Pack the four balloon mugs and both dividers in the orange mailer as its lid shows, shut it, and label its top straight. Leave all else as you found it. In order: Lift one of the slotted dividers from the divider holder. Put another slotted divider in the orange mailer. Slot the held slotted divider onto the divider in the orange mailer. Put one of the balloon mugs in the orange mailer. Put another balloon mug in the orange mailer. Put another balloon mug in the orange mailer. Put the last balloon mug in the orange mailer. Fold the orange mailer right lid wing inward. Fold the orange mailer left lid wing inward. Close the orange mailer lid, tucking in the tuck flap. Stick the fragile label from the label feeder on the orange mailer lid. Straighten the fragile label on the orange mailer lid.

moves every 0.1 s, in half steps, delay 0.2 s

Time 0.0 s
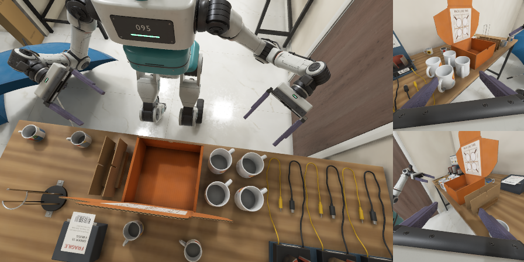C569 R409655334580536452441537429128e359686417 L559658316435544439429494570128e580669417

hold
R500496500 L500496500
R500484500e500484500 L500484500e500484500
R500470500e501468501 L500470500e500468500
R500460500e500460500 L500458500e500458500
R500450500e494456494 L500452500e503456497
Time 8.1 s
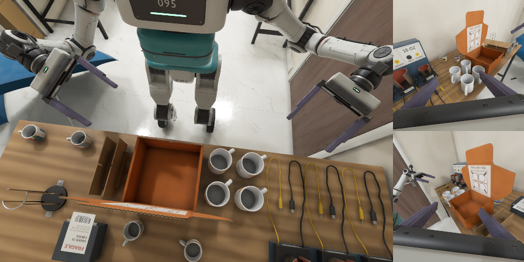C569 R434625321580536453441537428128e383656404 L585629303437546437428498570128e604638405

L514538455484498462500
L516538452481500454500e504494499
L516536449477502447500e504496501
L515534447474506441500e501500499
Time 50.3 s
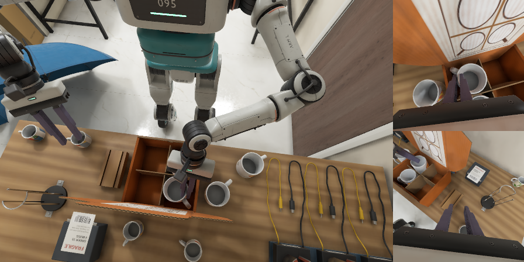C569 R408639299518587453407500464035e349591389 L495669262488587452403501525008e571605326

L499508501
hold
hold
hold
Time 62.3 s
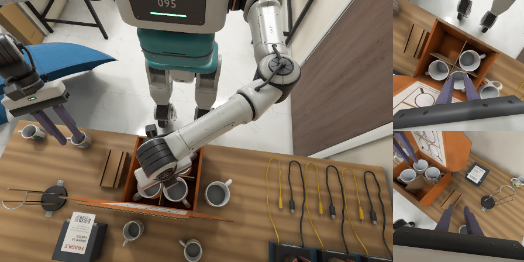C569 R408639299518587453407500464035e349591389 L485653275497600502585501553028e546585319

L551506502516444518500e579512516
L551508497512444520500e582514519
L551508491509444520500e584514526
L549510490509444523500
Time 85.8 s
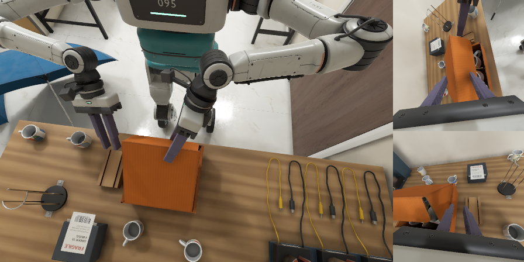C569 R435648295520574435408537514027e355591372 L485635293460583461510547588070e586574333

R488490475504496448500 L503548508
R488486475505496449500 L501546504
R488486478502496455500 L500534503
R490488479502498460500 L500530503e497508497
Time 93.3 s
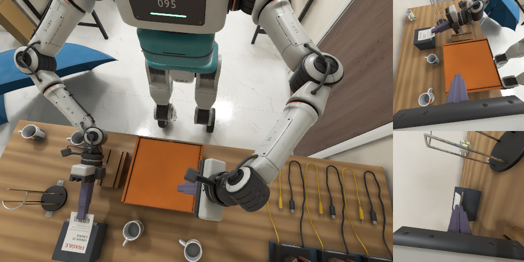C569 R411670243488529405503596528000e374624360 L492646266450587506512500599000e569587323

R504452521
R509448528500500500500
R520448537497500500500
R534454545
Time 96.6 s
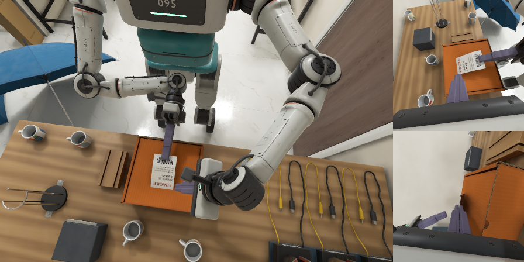C569 R478656289488518402502598518000e411641351 L488649266450587506512500599000e567589322

R500522506504500499500 L448538508e463510489
R500516503504500499500 L453536505
R499510501 L462534505
R501504501 L473532505500500500500
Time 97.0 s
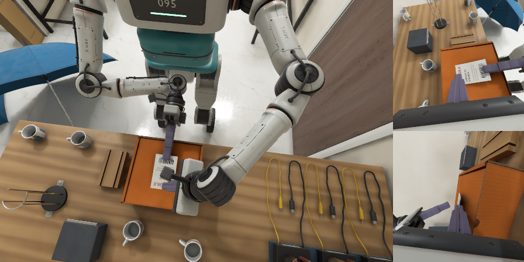C569 R478661290488522403503598522000e411643352 L477657268450587506512500599000e559592321

L483526500
L492520500
R500500500500500500510 L497518500
L500512500
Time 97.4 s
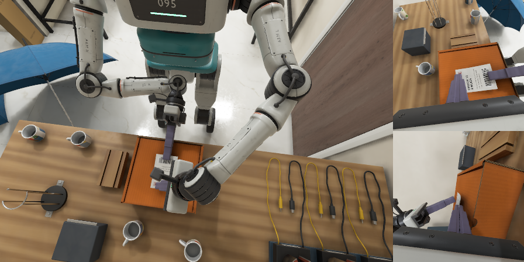C569 R478661290488522403503597522000e411643353 L473662268450587506512500599000e556594320

L500512500
hold
hold
hold
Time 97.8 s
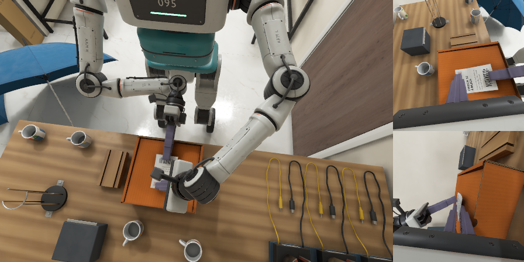C569 R478661290488522403503598522010e411643353 L473663268450586506512500599000e556595320

hold
R500500503
R500498506
R500498514e503498497
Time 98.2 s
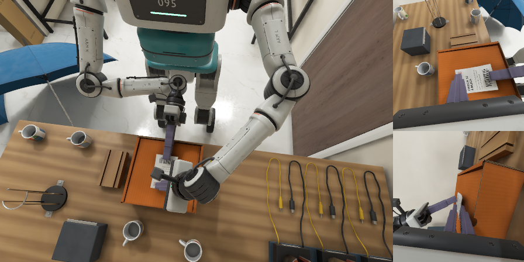C569 R478661290488522403503597522010e411643353 L473663268450586506512500599000e556595320

R502498521e506502500 L500510500
R500494525e503514514 L499498501
R498490528e499524524 L494488503
R486482526e490522527 L482488513
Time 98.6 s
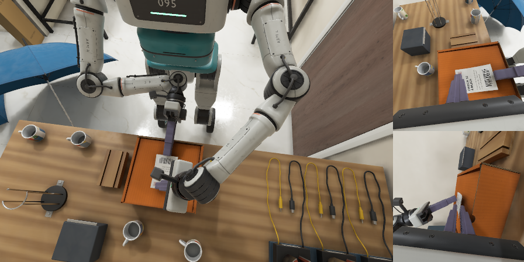C569 R478660295488522403503597522010e412644354 L473663269450587506512500599000e556595320

R475476520e478518529 L473496522
R462468510500498500500e462516533 L480510514
R451464502500496500500e447514540 L492518506
R439466491500492500500e424498538 L499514501
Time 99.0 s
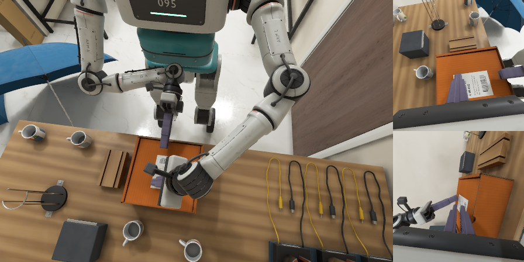C569 R474656299488523403503597523010e409648358 L469662271451587506512500599000e555594320

R429470481501486501503e397472528 L499506501
R419476468503480500500e372442526 L499496504
R413480463503476500519e359416536 L500488514
R416480466503476500500 L505490535
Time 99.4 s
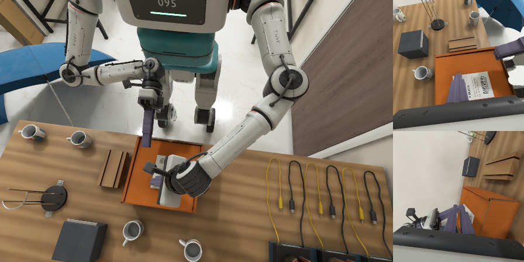C569 R460649296497524403501597524010e392647366 L468663272450587506512500599000e555595320

R420480470503478500516 L508500552
R428484474506480500500 L505510538
R432486478507482501515 L502518516
R436486482507484501500 L501514504
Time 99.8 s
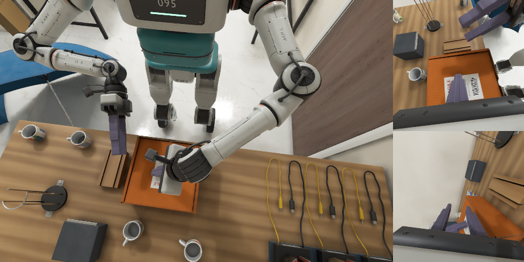C569 R442645289514527405496596526045e364627376 L469663280450587506512500599000e561593321

R439486485507484501500 L501506501
R448488488507486501500 L501496507
R456490488504490501500 L503488514
R470492493503492500500 L503488534
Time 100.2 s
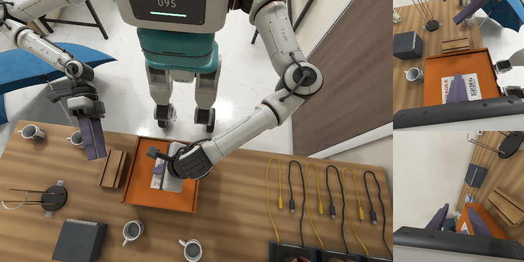C569 R426641285526533409491594532060e350606392 L469664281450587506512500599000e563593321

R482494496 L506500554
R491498497501498501500 L505514541
L503520517
L501514504
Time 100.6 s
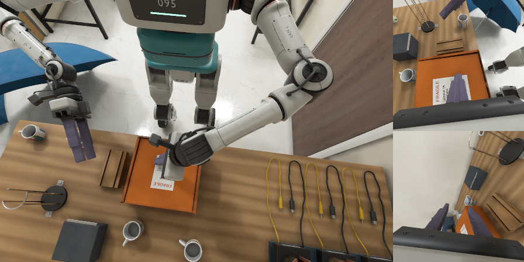C569 R422640284529534411490594533060e349603395 L470663290450587506512500599000e567592322

L501506501
L504496501
L514488500
L537488494
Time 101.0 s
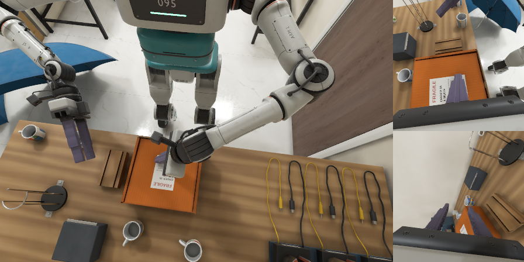C569 R422640284529535411489594533060e349602395 L470664290450587506512500599000e568592323

L556498494
L544510495
L518518498
L503514500
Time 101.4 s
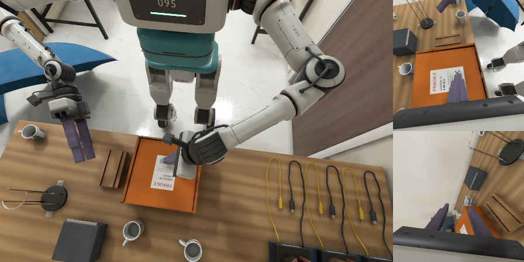C569 R422640284529535411489594533060e349602395 L480663289450587506512500599000e575592326

L500506497
L500496494
L498486484
L494486463
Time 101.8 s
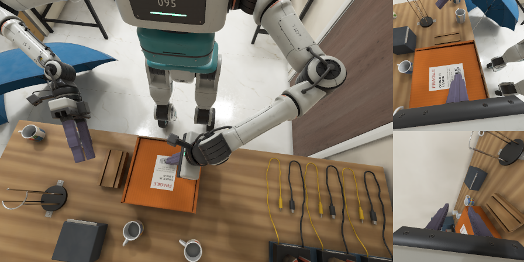C569 R422640284529535411489594533060e349602395 L480664289450587506512500599000e576593326

L492496448e466500486
R500500500e500498500 L494512460e470504488
Re500496500 L498516482
L500512494
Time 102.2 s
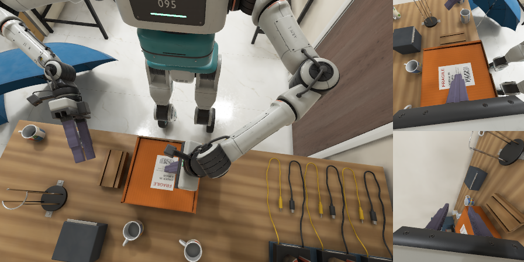C569 R422640284529535411489594533060e349603395 L479663281451587506512500599000e571593324

L500506497
L500496494
L500486486
L495486465
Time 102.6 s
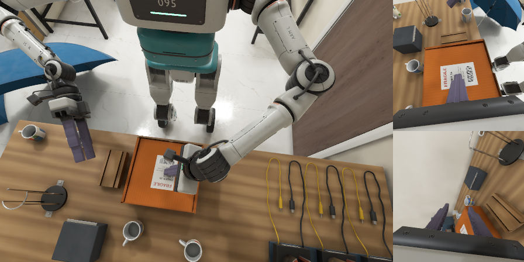C569 R422640284529535411489594533060e349602395 L479664280450587506512500599000e569593323

L494496449
L494512460
L497518483
L501512496
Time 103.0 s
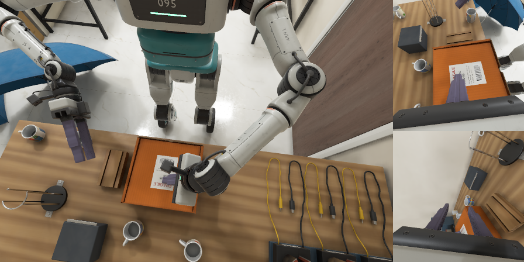C569 R422640284529535411489594533060e349602395 L478662272450587506512500599000e564594322

L501508499
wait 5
R500502497
hold
hold
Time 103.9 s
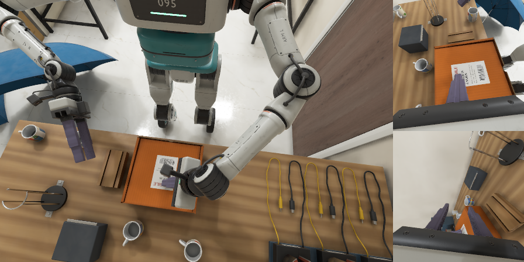C569 R422640284529535411489594533060e349602395 L478664271450586506512500599000e562595321

hold
L501502499
L501492499499500499510
L503474500500500500508
L506458503500498500517
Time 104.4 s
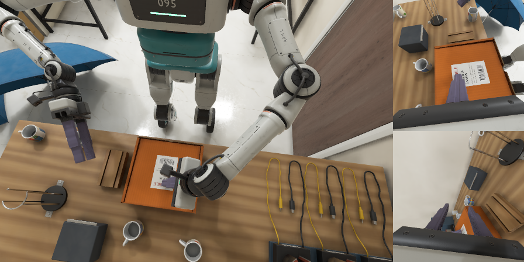C569 R422640284529535411489594533060e349602395 L478663271450587506512500599000e562595321

L516452507500492500500
L530454510500486500528
L545466516500480500500
L560476522500472500523
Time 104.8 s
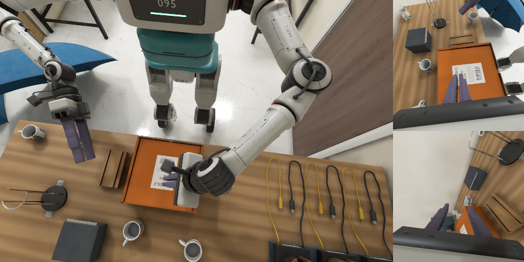C569 R422640284529535411489594533060e349602395 L482653272450587503506500600016e568589323

L570482526500468500500
L574486527500468500512e580472547
L574488527501468501500
L574488527501466501509
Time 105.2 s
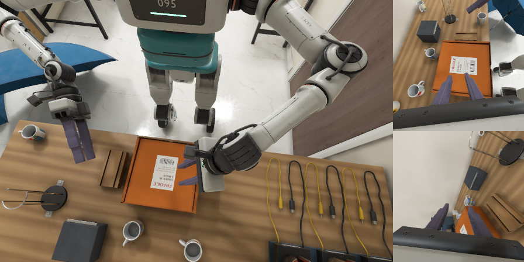C569 R422640284529535411489594533060e349602395 L494649277451587492486501599049e582585329

L575488529501466499500
L572488529501468499500
L564490523503472500500
L554492519503476500500
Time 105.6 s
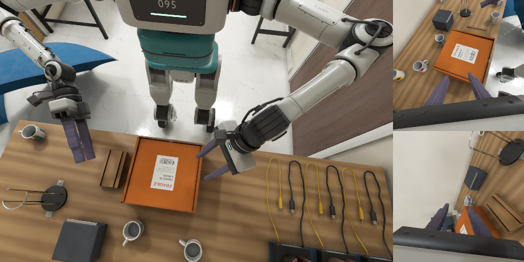C569 R422640284529535411489594533060e349603395 L511646283454587480461501592060e598581342

L537496514501484499500
L523498508500490500500
L510500504
hold
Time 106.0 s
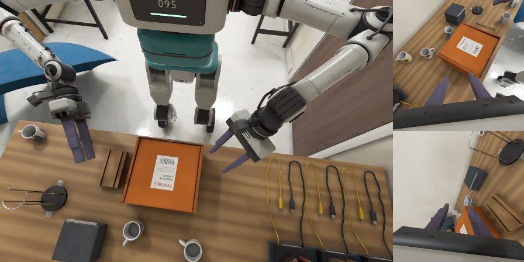C569 R422640284529535411489594533060e349603395 L521645287458587473446500584060e607581352

L500500500
hold
hold
hold
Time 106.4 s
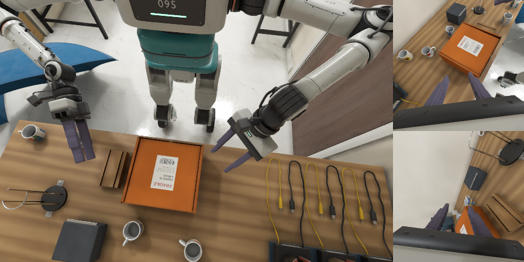C569 R422640284529535411489594533060e349603395 L522645287458586473445500584060e608582353

hold
hold
hold
hold
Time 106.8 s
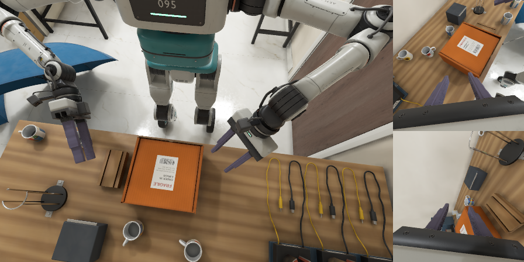C569 R422640284529535411489594533060e349603395 L522645287458586473446500584060e608582353

done
